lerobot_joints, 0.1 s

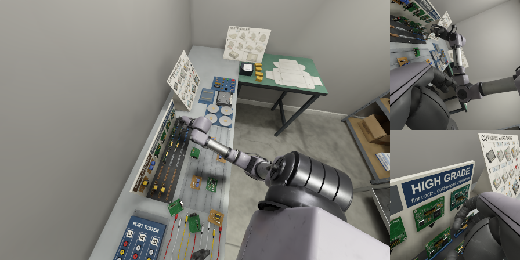R joints -3 23 107 9 -57 63, 525 -387 117, 38 36 -85, 73 -68 4, 18, tips 15 24 108, 23 69 110, 5 43 74, -11 40 66, -27 38 59. L joints -52 23 141 109 -74 12, 66 53 235, -60 -77 22, -75 64 19, 96, tips 15 12 123, 26 -105 124, 5 -106 125, -16 -106 122, -40 -102 103. Torso joints 563. Base. Head -57 57. Camera 198 -59 805, 29 -46 -84, -84 -54 0
{"right_j1.pos": -2.5, "right_j2.pos": 23.3, "right_j3.pos": 107.5, "right_j4.pos": 8.9, "right_j5.pos": -56.7, "right_j6.pos": 63.2, "right_grip.pos": 18, "right_thumb_x.pos": 15.0, "right_thumb_y.pos": 23.8, "right_thumb_z.pos": 108.5, "right_index_x.pos": 22.9, "right_index_y.pos": 69.4, "right_index_z.pos": 110.2, "right_middle_x.pos": 5.0, "right_middle_y.pos": 43.5, "right_middle_z.pos": 74.0, "right_ring_x.pos": -11.3, "right_ring_y.pos": 40.3, "right_ring_z.pos": 65.9, "right_little_x.pos": -27.1, "right_little_y.pos": 37.7, "right_little_z.pos": 59.5, "left_j1.pos": -51.6, "left_j2.pos": 23.2, "left_j3.pos": 140.5, "left_j4.pos": 108.8, "left_j5.pos": -74.4, "left_j6.pos": 12.1, "left_grip.pos": 100, "left_thumb_x.pos": 15.1, "left_thumb_y.pos": 12.0, "left_thumb_z.pos": 123.1, "left_index_x.pos": 25.9, "left_index_y.pos": -105.4, "left_index_z.pos": 124.4, "left_middle_x.pos": 5.0, "left_middle_y.pos": -106.2, "left_middle_z.pos": 125.3, "left_ring_x.pos": -16.1, "left_ring_y.pos": -106.4, "left_ring_z.pos": 121.7, "left_little_x.pos": -39.7, "left_little_y.pos": -102.0, "left_little_z.pos": 103.2, "t1.pos": 562.9, "forward.pos": 0.0, "left.pos": 0.0, "turn_left.pos": 0.0, "pan.pos": -57.3, "tilt.pos": 57.2}

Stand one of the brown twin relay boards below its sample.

{"right_j1.pos": -2.1, "right_j2.pos": 28.2, "right_j3.pos": 108.9, "right_j4.pos": 21.9, "right_j5.pos": -58.0, "right_j6.pos": 41.2, "right_grip.pos": 19, "right_thumb_x.pos": 14.9, "right_thumb_y.pos": 23.8, "right_thumb_z.pos": 108.5, "right_index_x.pos": 22.3, "right_index_y.pos": 69.5, "right_index_z.pos": 110.1, "right_middle_x.pos": 5.0, "right_middle_y.pos": 43.2, "right_middle_z.pos": 73.7, "right_ring_x.pos": -11.5, "right_ring_y.pos": 39.6, "right_ring_z.pos": 65.6, "right_little_x.pos": -27.5, "right_little_y.pos": 38.4, "right_little_z.pos": 59.0, "left_j1.pos": -51.5, "left_j2.pos": 23.0, "left_j3.pos": 140.5, "left_j4.pos": 108.7, "left_j5.pos": -74.5, "left_j6.pos": 12.1, "left_grip.pos": 100, "left_thumb_x.pos": 15.0, "left_thumb_y.pos": 11.9, "left_thumb_z.pos": 123.1, "left_index_x.pos": 25.9, "left_index_y.pos": -105.4, "left_index_z.pos": 124.4, "left_middle_x.pos": 5.0, "left_middle_y.pos": -106.2, "left_middle_z.pos": 125.3, "left_ring_x.pos": -16.1, "left_ring_y.pos": -106.4, "left_ring_z.pos": 121.7, "left_little_x.pos": -39.7, "left_little_y.pos": -102.0, "left_little_z.pos": 103.2, "t1.pos": 563.0, "forward.pos": -0.2, "left.pos": 0.1, "turn_left.pos": 0.0, "pan.pos": -57.2, "tilt.pos": 57.2}
